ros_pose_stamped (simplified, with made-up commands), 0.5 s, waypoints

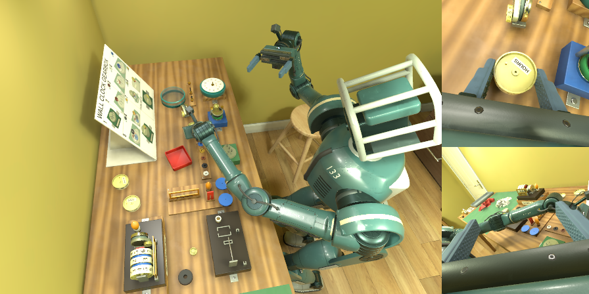R 317 -281 317, 50 86 -7, 83 -50 -23, 110. L 574 -259 30, 26 -69 -68, -93 -37 1, 57. Base. Camera 450 525 912, 1 -62 -79, -100 -4 2
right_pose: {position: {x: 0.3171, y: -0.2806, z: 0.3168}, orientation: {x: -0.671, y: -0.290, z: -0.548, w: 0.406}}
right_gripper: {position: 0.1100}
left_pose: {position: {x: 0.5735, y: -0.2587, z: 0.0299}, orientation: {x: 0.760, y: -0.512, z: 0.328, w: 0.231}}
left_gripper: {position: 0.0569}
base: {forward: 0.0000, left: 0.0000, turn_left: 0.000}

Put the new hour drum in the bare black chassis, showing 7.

right_pose: {position: {x: 0.3170, y: -0.2806, z: 0.3169}, orientation: {x: -0.671, y: -0.290, z: -0.548, w: 0.406}}
left_pose: {position: {x: 0.5371, y: -0.1528, z: 0.0963}, orientation: {x: 0.885, y: -0.281, z: 0.234, w: 0.289}}
left_gripper: {position: 0.0520}
base: {forward: -0.0001, left: -0.0001, turn_left: 0.000}
